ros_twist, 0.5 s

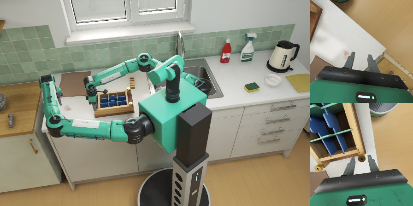R 576 235 95, 1 0 -100, -83 56 -1, 40. L 699 445 147, 0 0 -100, 4 100 0, 40. Base. Camera -728 727 1408, 57 -44 -70, -63 -78 -2

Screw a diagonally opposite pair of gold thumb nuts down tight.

right_twist: {linear: {x: 0.006, y: -0.182, z: 0.060}, angular: {x: -0.02, y: 0.00, z: 0.77}}
right_gripper: {position: 0.034}
left_twist: {linear: {x: -0.079, y: -0.132, z: -0.006}, angular: {x: 0.00, y: 0.00, z: 0.67}}
left_gripper: {position: 0.034}
cmd_vel: {linear: {x: 0.000, y: 0.000}, angular: {z: 0.000}}
